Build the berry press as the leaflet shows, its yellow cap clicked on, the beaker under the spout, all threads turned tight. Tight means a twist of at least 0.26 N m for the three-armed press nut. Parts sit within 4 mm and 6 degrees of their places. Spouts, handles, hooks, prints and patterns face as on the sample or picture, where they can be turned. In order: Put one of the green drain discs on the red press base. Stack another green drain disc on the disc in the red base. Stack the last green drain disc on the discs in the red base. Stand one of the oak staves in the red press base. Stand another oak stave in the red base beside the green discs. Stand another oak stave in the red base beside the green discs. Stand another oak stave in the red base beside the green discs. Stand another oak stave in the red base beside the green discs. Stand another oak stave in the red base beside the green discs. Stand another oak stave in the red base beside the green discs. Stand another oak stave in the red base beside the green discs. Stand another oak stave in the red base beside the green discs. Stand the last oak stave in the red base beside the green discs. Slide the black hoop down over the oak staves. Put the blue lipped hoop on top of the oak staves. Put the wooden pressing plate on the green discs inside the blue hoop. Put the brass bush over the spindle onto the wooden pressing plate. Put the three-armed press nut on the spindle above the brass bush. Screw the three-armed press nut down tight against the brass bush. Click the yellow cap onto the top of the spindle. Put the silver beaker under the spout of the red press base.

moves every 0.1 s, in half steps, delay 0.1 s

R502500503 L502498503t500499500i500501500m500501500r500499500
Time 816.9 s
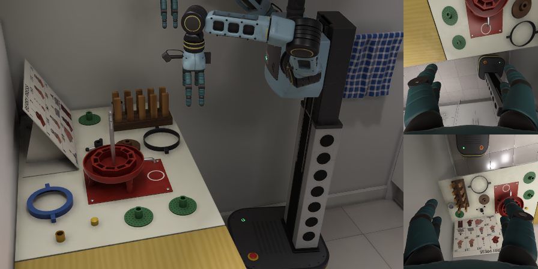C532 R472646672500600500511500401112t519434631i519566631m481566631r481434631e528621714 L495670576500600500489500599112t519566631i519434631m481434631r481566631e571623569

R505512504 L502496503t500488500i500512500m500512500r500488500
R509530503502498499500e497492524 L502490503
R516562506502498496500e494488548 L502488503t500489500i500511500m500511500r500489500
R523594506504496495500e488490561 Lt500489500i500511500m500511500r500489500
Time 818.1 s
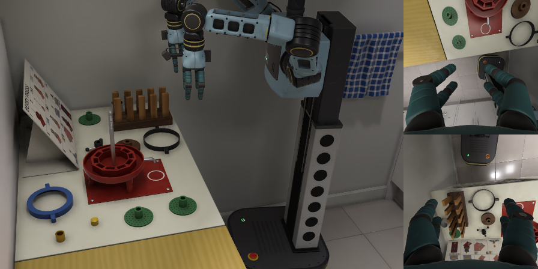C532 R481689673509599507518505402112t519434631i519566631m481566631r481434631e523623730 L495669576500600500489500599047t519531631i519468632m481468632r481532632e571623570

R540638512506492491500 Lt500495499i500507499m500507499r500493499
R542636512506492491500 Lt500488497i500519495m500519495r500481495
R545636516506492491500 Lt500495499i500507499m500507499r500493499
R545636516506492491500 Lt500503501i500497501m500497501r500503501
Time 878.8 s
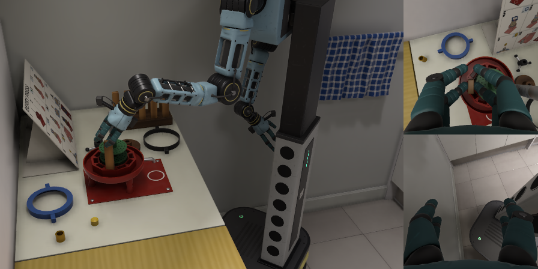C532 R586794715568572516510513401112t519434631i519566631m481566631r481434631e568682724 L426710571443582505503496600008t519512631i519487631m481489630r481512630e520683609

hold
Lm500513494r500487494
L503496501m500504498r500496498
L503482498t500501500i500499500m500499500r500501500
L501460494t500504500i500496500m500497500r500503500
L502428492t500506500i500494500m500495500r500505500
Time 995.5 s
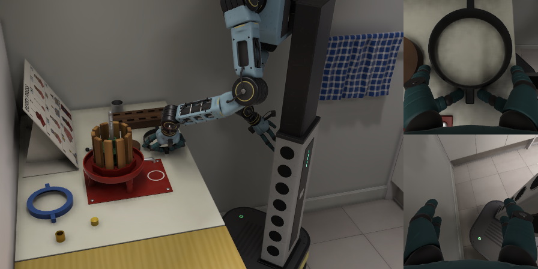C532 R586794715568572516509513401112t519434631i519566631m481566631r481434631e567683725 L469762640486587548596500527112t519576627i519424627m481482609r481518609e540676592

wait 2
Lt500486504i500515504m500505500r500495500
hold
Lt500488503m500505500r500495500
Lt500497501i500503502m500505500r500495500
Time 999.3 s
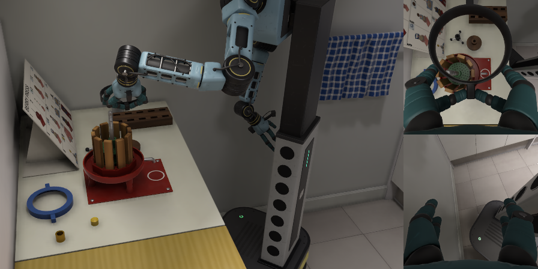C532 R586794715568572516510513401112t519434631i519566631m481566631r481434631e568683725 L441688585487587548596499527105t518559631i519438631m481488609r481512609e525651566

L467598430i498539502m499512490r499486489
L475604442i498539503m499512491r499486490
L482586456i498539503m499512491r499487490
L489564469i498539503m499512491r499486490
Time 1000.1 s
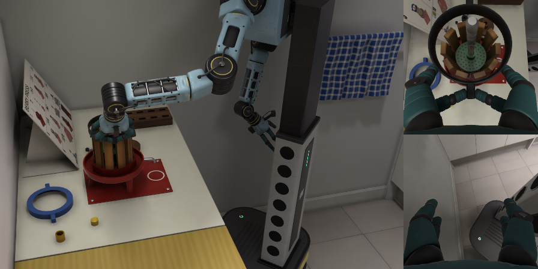C532 R586794715568572516510513401112t519434631i519566631m481566631r481434631e568683725 L434709571487587548596499527105t518559631i519438631m481488609r481512609e514651568

Li498539503m499512491r499486490
L503498501i498539503m499512491r499487490
Li498539502m499512490r499487489
Li498539502m499512490r499487489
Li498539503m499512491r499487490
L504498502i498539503m499512491r499487490
Li498539503m499512491r499487490
Li498539503m499512491r499487490
Li498539503m499512491r499487490
Li498539503m499512491r499487490
Li498539503m499512491r499487490
Li498539502m499512491r499487489
L504498502i498539502m499512491r499487489
L506502501497502499500i498539502m499512491r499487489
L506506501i497539502m499512491r499487489
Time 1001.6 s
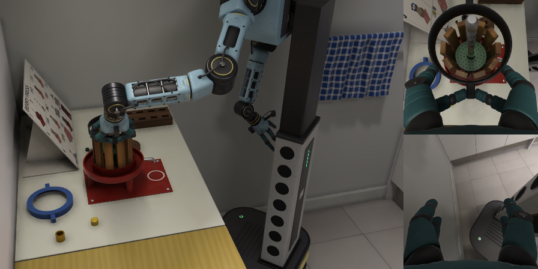C532 R586794715568572516510513401112t519434631i519566631m481566631r481434631e568683725 L434709571487587548596500528105t518559631i519438631m481488609r481512610e514651568

L506510501t502478503i497539503m499512492r499487490
L504512502498500501500i497539503m499512492r499487490
L504512502i497539503m499512492r499487490
L504512502i497539503m499512491r499487490
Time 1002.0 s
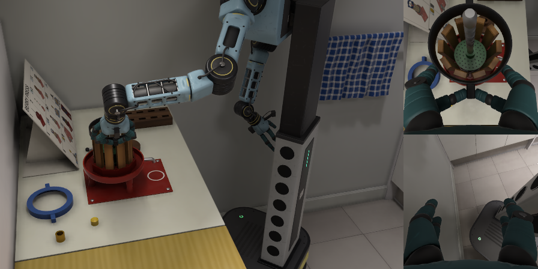C532 R586794715568572516509513401112t519434631i519566631m481566631r481434631e568683725 L435711571487587547596500527105t518559631i519438631m481488610r481512610e514652568

L504512502i497539503m499512491r499487490
L503510501i497539503m499512491r499486490
L503506501i497539503m499512491r499486490
Li497538503m499512491r499486490
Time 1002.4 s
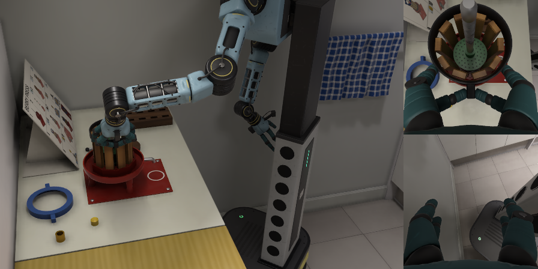C532 R586794715568572516510513401112t519434631i519566631m481566631r481434631e568683725 L435713571487588546596500527105t519559631i519438631m481488610r481513610e514652568

L503500501500500500500i497538503m499512491r499486490
Li497538503m499512491r499486490
Li497539503m499512491r499486490
Li497539502m499512491r499486489
L504506502i497538502m499512491r499486489
L502522503i497538502m499512491r499486489e492500503
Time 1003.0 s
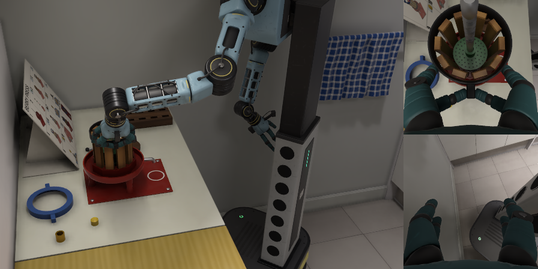C532 R586794715568572516509513401112t519434631i519566631m481566631r481434631e568683725 L435713571487588546596500527105t519559631i519438631m481488610r481512610e514652568

L502544503i497538502m499512491r499486489
L501562502i497539502m499512491r499486489
L503576501i497539502m499512491r499486489
L503582501i497539502m499512491r499486489
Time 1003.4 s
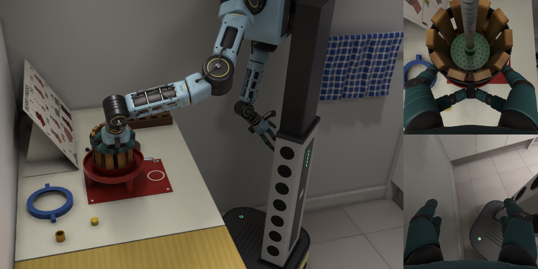C532 R586794715568572516510513401112t519434631i519566631m481566631r481434631e568682724 L435721571487588547596500527105t519559631i519438631m481488610r481512610e513653569

L503576501i497539502m499512491r499486489
L502560503i497539502m499512491r499486489
L502544503i497539502m499512491r499486489
L504532502i497539502m499512491r499486489
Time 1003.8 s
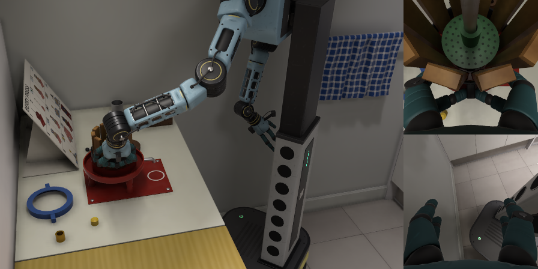C532 R586794715568572516510513401112t519434631i519566631m481566631r481434631e568682724 L434732571487587547596500527105t519559631i519438631m481488610r481512610e508657574

L503520501i497539502m499512491r499486489
Li497539502m499512491r499486489
L503502501i497539502m499512491r499486489
Li497539502m499512491r499486489
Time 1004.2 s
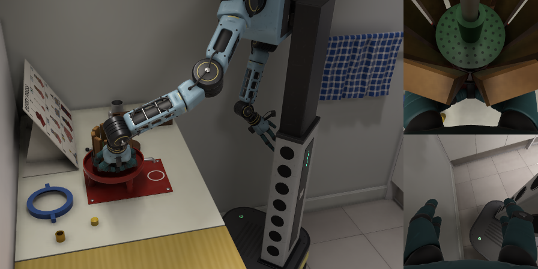C532 R586794715568572516510513401112t519434631i519566631m481566631r481434631e568682724 L434736571487588547596500527105t519559631i519438631m481488610r481512610e506658576

Li497539502m499512491r499486489
Li497539502m499512491r499486489
Li497539502m499512491r499486489
Lt501489502i499519504m499506496r499493495
Lt500501500i500499500m500500499r500500499
Lt500502500i500498500m500498500r500502500
Lt500504500i500496500m500496500r500504500
Lt500505500m500485501r500514501
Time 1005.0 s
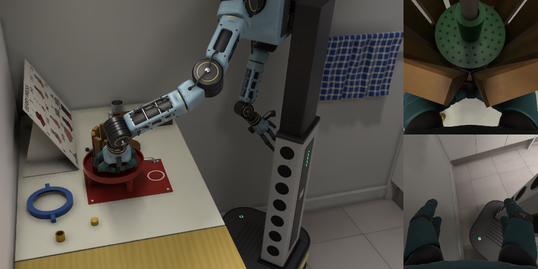C532 R586794715568572516510513401112t519434631i519566631m481566631r481434631e568682724 L435736571487588546596500527109t518561631i519435630m481487610r481514610e506658576

Lt500505500i500499501m500466517r500534517
Lt500503500m500453520r500547520
Lm500461516r500540516
Li500501500
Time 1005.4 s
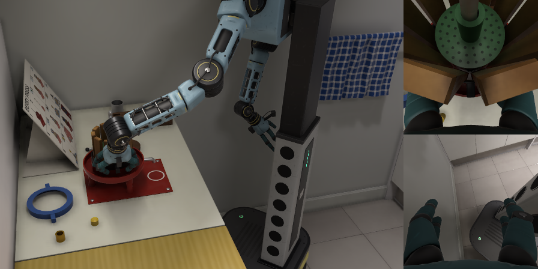C532 R586794715568572516510513401112t519434631i519566631m481566631r481434631e568682724 L435736571487588547596500527112t518566631i519433631m481459625r481542626e506658576

Lm500486500r500517499
Lm500486498r500517496
L507506495m500486496r500519494
L509502489m500484495r500520493
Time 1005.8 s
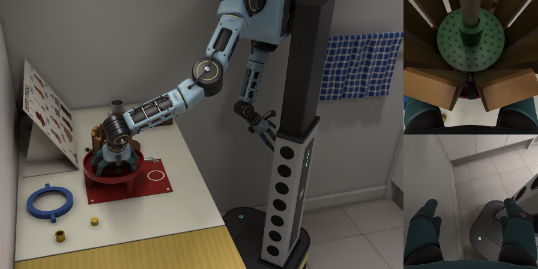C532 R586794715568572516509513401112t519434631i519566631m481566631r481434631e568682724 L434735572487587547596500527112t518567631i519434631m481443634r481555635e506658576

L513494477m500483493r500522491
L517478462m500481492r500524490
L521454445m500480491r500526488
L524426440m500487494r500520490
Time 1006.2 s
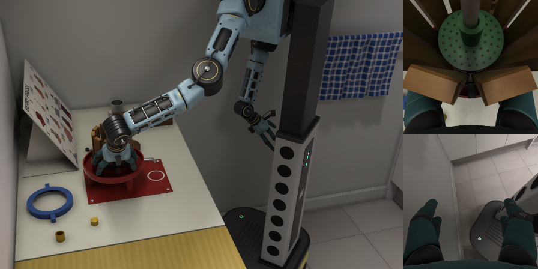C532 R586794715568572516509513401112t519434631i519566631m481566631r481434631e568682724 L434734571487587547596500527112t518567631i519434631m481438633r481559634e506658575

L516398453m500503501r500497501
L512378472m500508503r500490505
L507366488m500508503r500489505
L503364498
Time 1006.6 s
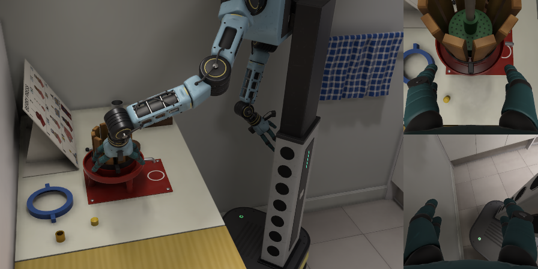C532 R587794714568572516510513401112t519434631i519566631m481566631r481434631e568682724 L438721561487587547596500527112t518567631i519434631m481429629r481573628e511652569

L503372501e522460473
L503390501
L504416502
L502444503
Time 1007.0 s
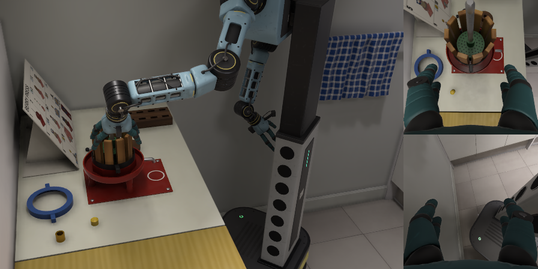C532 R586794715568572516509513401112t519434631i519566631m481566631r481434631e568683724 L438701561487588546596500527112t518567631i519434631m481434631r481566631e516646565

hold
L502486503
hold
hold
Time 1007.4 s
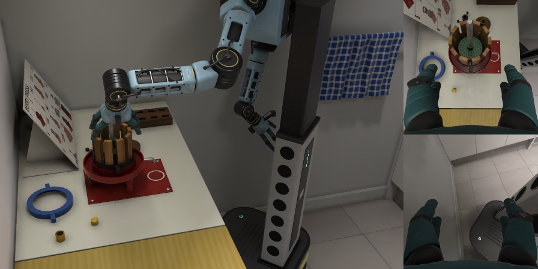C532 R586794715568572516510513401112t519434631i519566631m481566631r481434631e568683725 L438695561487588546596500527112t518567631i519434631m481434631r481566631e516645564

hold
B499501499
B495506494
B486515485
B476526474
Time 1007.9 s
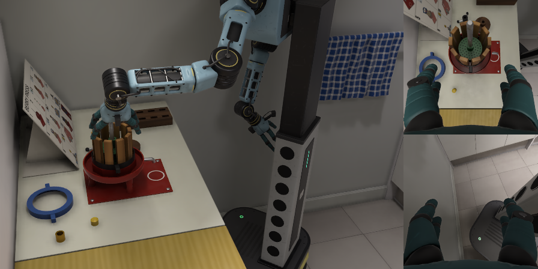C532 R587794714568572516509513401112t519434631i519566631m481566631r481434631e568683724 L437694561487588546596500526112t518567631i519434631m481434631r481566631e516645563

L504500492500500500500 B468536465
L507502488 B462543458
L502502492 B459547454
B459547454
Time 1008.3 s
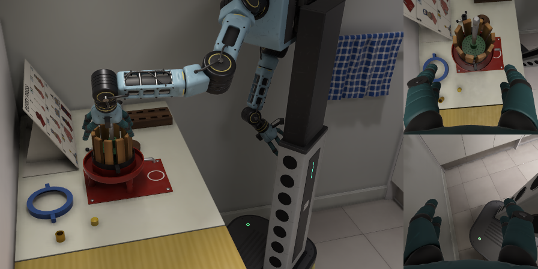C532 R594794698569572510501513401112t519434631i519566631m481566631r481434631e577683706 L433694558491588547598500519112t518567631i519434631m481434631r481566631e510645551

B461544457
B466538462
B474530470
B483519481
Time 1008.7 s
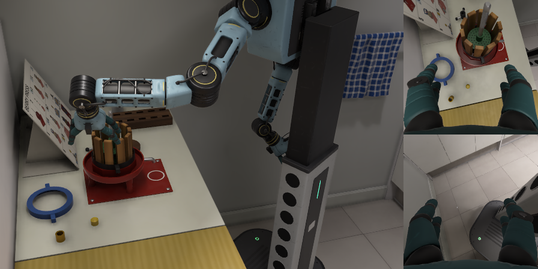C532 R603794667570572501487514402112t519434631i519566631m481566631r481434631e587683681 L423695550498588548600500505112t518567631i519434631m481434631r481566631e501644536

B492508491
B492505493
B484510485
B471519474
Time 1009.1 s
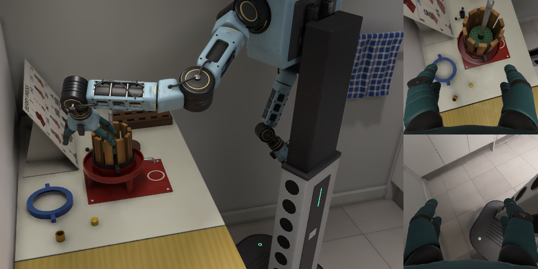C532 R605794659570572498483513402112t519434631i519566631m481566631r481434631e589683673 L421694549500588548600500501112t518567631i519434631m481434631r481566631e498645531

B460526464
B452532458
B448535454
B447535454
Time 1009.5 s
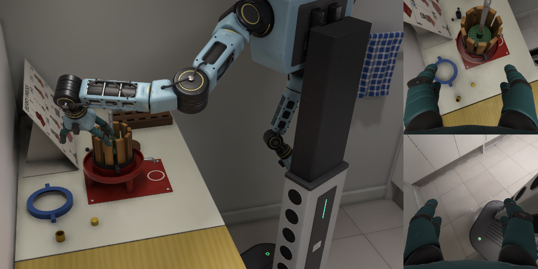C532 R611794643569572492476513404112t519434631i519566631m481566631r481434631e598683654 L419694548503588548600500493112t518567631i519434631m481434631r481566631e493645522

B451532456
B457528461
B466523469
B477515480
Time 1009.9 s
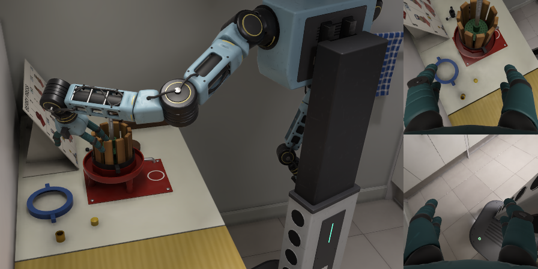C532 R619794610567572483462514408112t519434631i519566631m481566631r481434631e607683628 L416694543510588547598500479112t518567631i519434631m481434631r481566631e486644510

B490507491
hold
hold
hold
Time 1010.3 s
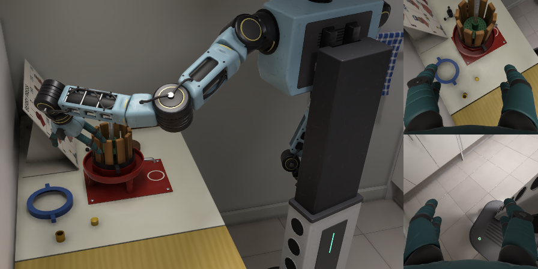C532 R620794601567572480459514410112t519434631i519566631m481566631r481434631e609683620 L414694542512588547597500475112t518567631i519434631m481434631r481566631e484645506

hold
hold
hold
hold
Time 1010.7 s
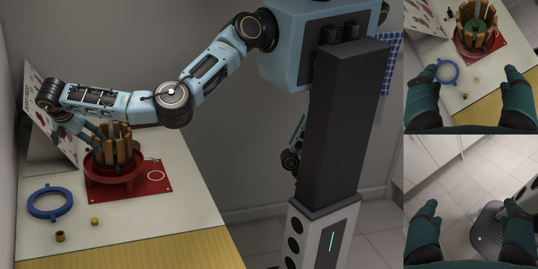C532 R620794602567572480459513410112t519434631i519566631m481566631r481434631e609683620 L414694544512588546597500475112t518567631i519434631m481434631r481566631e484644506

hold
hold
hold
hold
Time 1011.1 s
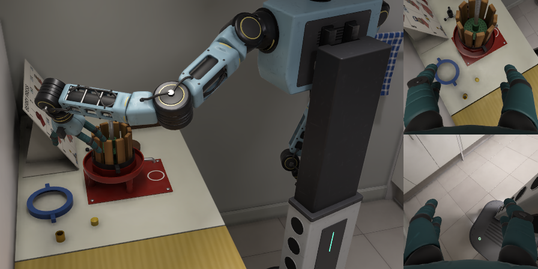C532 R620794602567572480459513410112t519434631i519566631m481566631r481434631e609683620 L414694543512588546597500475112t518567631i519434631m481434631r481566631e484644506

hold
R502504499e500504500 L503504501
R503514501e500514500 L503512501e498514501
R503528501e500528500 L503524501e498526501
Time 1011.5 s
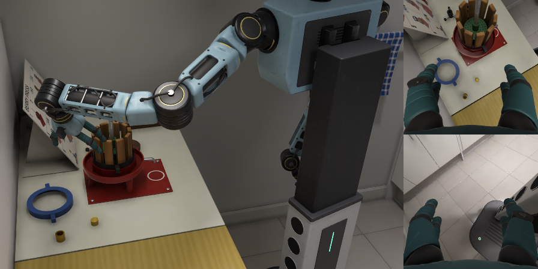C532 R620794602567572480459513410112t519434631i519566631m481566631r481434631e609683620 L414695543512588546597500475112t518567631i519434631m481434631r481566631e484645506

R501542502e500542500 L503538501e498540501
R500554500e491550480 L503552501e498552501
R502500499e517516561 L503498501e499516498
Re505486514 Le498484501
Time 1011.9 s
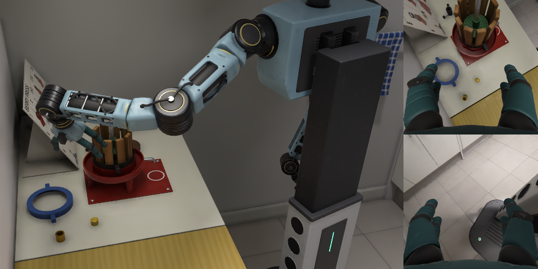C532 R621799602567572480459513410112t519434631i519566631m481566631r481434631e609688619 L414700543512588546597500475112t518567631i519434631m481434631r481566631e484650506

Re501470497
R506488501 L506490501
hold
Lt500498500i500502500m500502500r500498500
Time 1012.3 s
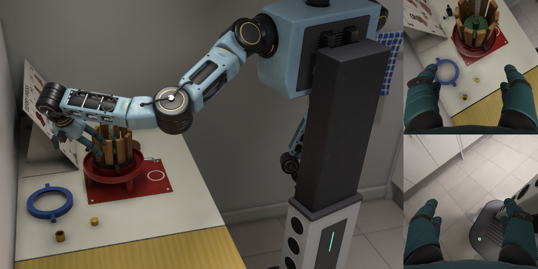C532 R621797602567572480459513410112t519434631i519566631m481566631r481434631e609686620 L415698543512588546597500475112t518567631i519434631m481434631r481566631e484648506

R507496503 L496498501500496500500t500487500i500513500m500513500r500487500
R516490509 L487498502500490500500t500488500
R525480515 L472498502500480500500t500489500i500512500m500512500r500488500
R532472519e547492584 L455498502498468501500t500489500i500511500m500512500r500489500
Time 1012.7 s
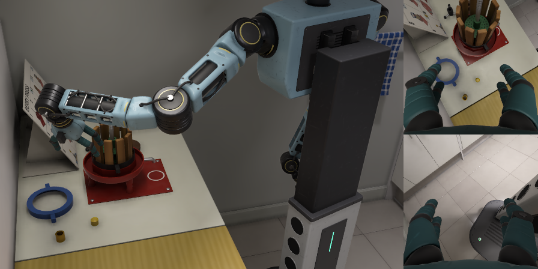C532 R621797602567572480459513410112t519434631i519566631m481566631r481434631e610686622 L414698543511588547597500477097t518556632i519443631m481443631r481557631e483648506

R536468521e551488582 L441498499498458501500t500489498i500512497m500512496r500488497
R537466523 L431500499498452501500t500489493i500512492m500512491r500488492
R534468521 L428500498498450501500t500487486i500514486m500515485r500486486
R530472519 L426500497498450501500t500485483i500515483m500515484r500485483
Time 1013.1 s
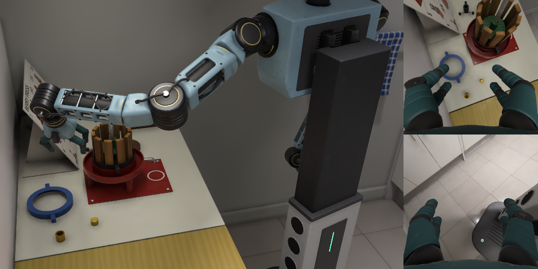C532 R626792605567572480459513410112t519434631i519566631m481566631r481434631e618684635 L405698543503588548600499496070t518543629i519457629m481457628r481543629e480646509

R523480513 L428498498498452501500t500488486i500513486m500513487r500487486
L433498497499454503500t500491491i500509490m500509491r500491490
L446498496499462503500t500492495i500509494m500508494r500491494
L461498495499472503500t500491498i500509497m500509497r500491497
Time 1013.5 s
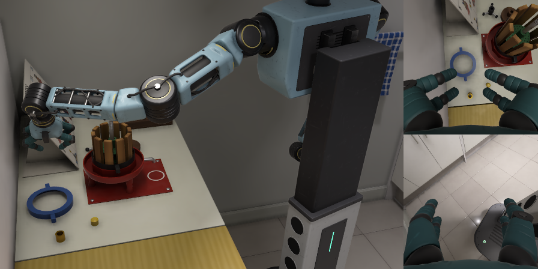C532 R630789608567572480459513410112t519434631i519566631m481566631r481434631e622682642 L393698543491588546598499521038t519527611i519473612m481473612r481527612e475644514

L476498497498482501500t500498499i500503499m500503499r500497499
Lt500491494i500513492m500513492r500487492
Lt500497498i500505497m500505497r500495497
Lt500492496i500511494m500510494r500489494
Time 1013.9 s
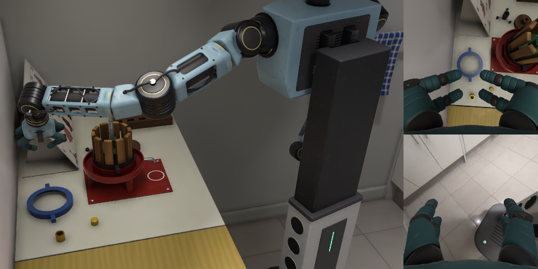C532 R630788608567572480459513410112t519434631i519566631m481566631r481434631e622682642 L388698543485588544594500533026t519521609i519479609m481479609r481521609e473643516

Lt500502502i500497503m500497503r500503503
Lm500496504
hold
Lt500501501i500497502r500503502
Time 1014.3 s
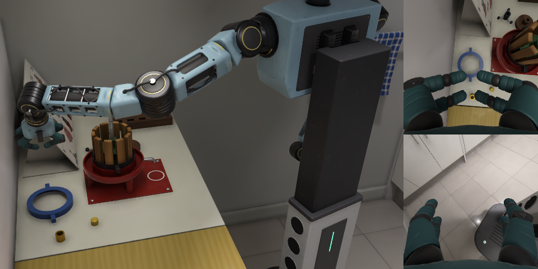C532 R630788608567572480459513410112t519434631i519566631m481566631r481434631e622682642 L387698543484589544594500534016t519517608i519485607m481485607r481515607e473643516

hold
R504500499
hold
hold
hold
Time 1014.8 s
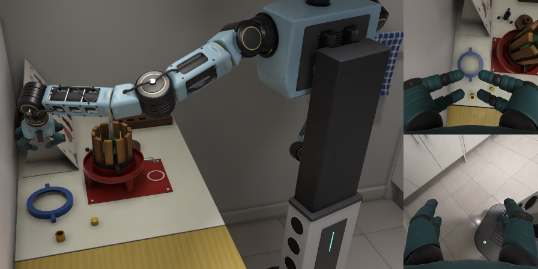C532 R630788608567572480459513410112t519434631i519566631m481566631r481434631e623682642 L387698543484589544594500534020t519518609i519482609m481482609r481518609e473643516

hold
R502504499 L504500499
R502512499e499512498 L504508499e499508498
R502524499e500524500 L504522499e499522498
R501538502e501540502 L503536498e499538498
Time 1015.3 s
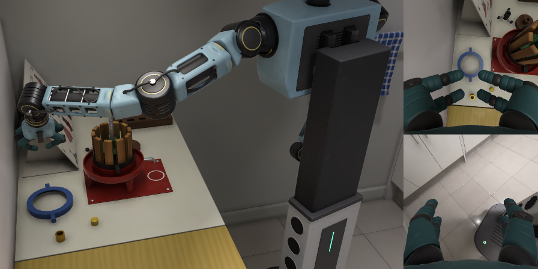C532 R630789608567572480459513410112t519434631i519566631m481566631r481434631e622683642 L387699543484589544594500534020t519518609i519482609m481482609r481518609e473643516

R501552502e499550498 L503548501e498550501
R501564502e495560489 L503562501e498558504
R502568499e494562487 L503564501e498558504
R502568499e495562489 L502564499e499560503
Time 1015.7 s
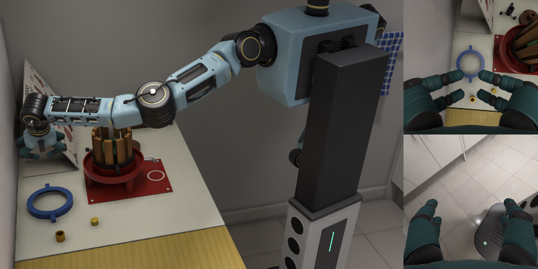C532 R630797608567572480459513410112t519434631i519566631m481566631r481434631e622690641 L387707543484589544594500534020t519518609i519482609m481482609r481518609e473650516

R502562499e498560497 L503560498e498560501
R502560499e499560498 L504558499e500560500
R502556499e501558502 L504554499e500558500
R502558499e500558500 L503554501e500558500
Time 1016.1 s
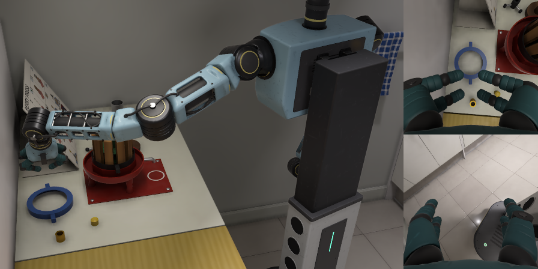C532 R630807608567572480459513410112t519434631i519566631m481566631r481434631e622699640 L387717543484588544594500534020t519518609i519482609m481482609r481518609e472659516

R502558499e500558500 L503556501e500558500
R502560499e499558498 L503556501e500558500
R502560499e499558498 L504556499e500558500
R502558499e500558500 L504556499e500558500
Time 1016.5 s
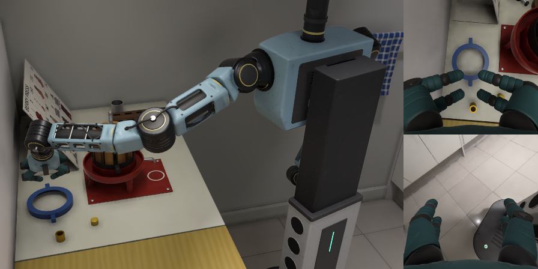C532 R630815608567572480459513410112t519434631i519566631m481566631r481434631e622708640 L387725543484588544594500534020t519518609i519482609m481482609r481518609e472668516

R503556501e501558502 L504554499e500558500
R503558501e500558500 L503556501e498558501
R501558502e500558500 L502554499e498558501
R500558500e498558501 L502556499e500558500
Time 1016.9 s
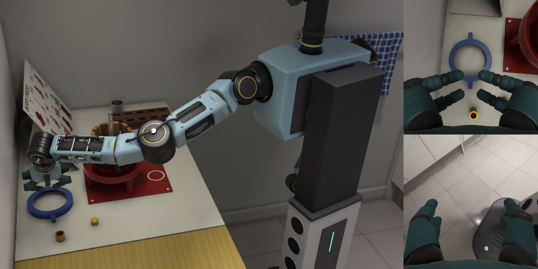C532 R631826608567572480459513410112t519434631i519566631m481566631r481434631e622717640 L387736543484589544594500534020t519518609i519482609m481482609r481518609e472677516

R502558499e499558503 L502556499e500558500
R502554499e502556506 L504552499e501558497
R502546499e506552515 L504542499e502556496
R502532499e505540514 L504530499e501542497
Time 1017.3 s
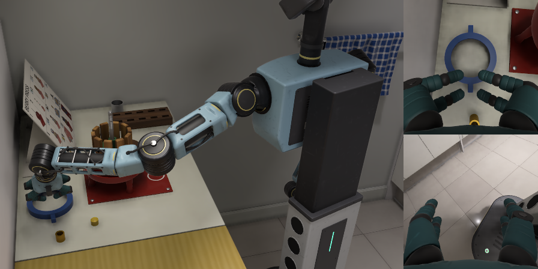C532 R631835608567572480459513410112t519434631i519566631m481566631r481434631e622727640 L387744543484588544594500534020t519518609i519482609m481482609r481518609e472686516

hold
R501508502
hold
hold
